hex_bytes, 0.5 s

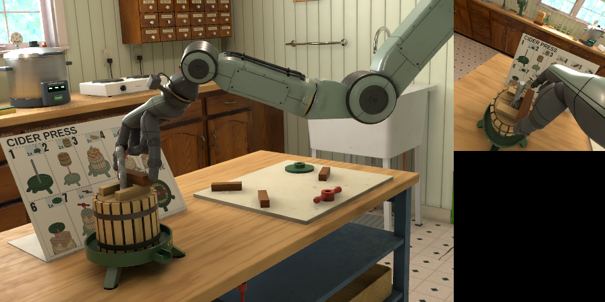R -207 276 1082, -21 96 -20, -73 -2 69, 70, tips 20 -4 149, 19 119 150, 8 53 79, -13 50 70. Base. Camera 482, -1 23 97, 100 5 0

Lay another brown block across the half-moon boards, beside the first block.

83B7FA7558008008006048008008008007E67FC8007FF8438017E084E800800800
